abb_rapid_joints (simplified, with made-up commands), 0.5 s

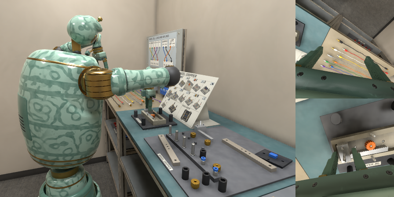R joints 104 16 -95 90 -120 103 62, 506 -32 59, 0 0 -100, -34 -94 0, 37. L joints 156 69 -107 127 158 -123 101, 379 299 273, 21 0 -98, -1 100 0, 110. Torso joints 250. Base. Camera -214 -864 388, 63 74 -24, 76 -65 0
T_ROB_R: MoveAbsJ [104.2,15.9,-95.3,90.5,-119.9,103.4,61.8], v10, fine, tool0;
T_ROB_R: g_MoveTo 36.6;
T_ROB_L: MoveAbsJ [155.8,69.4,-107.1,127.4,158.0,-123.0,100.9], v10, fine, tool0;
T_ROB_L: g_MoveTo 110.0;
Set_torso [250.5];
Set_base [0.0,0.0,0.0];

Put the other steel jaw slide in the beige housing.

T_ROB_R: MoveAbsJ [110.7,25.8,-94.8,95.3,-116.3,107.6,54.5], v200, fine, tool0;
